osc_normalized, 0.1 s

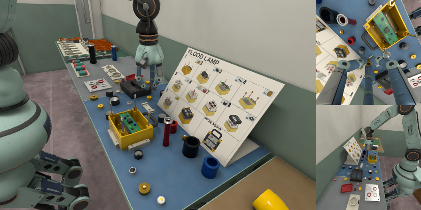R 407 -212 182, 7 -1 -100, -34 94 -3, 8, tips 0 -11 146, 11 6 146, -11 6 146. Base. Camera 123 -700 459, 46 71 -53, 85 -52 5

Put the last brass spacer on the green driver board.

[-0.067, -0.108, -0.011, 0.000, -0.001, -0.007, 1.00, 0.000, 0.000, 0.000, 0.000, 0.000, 0.000, 0.000, 0.000, 0.000, 0.000, 0.000, 0.000]
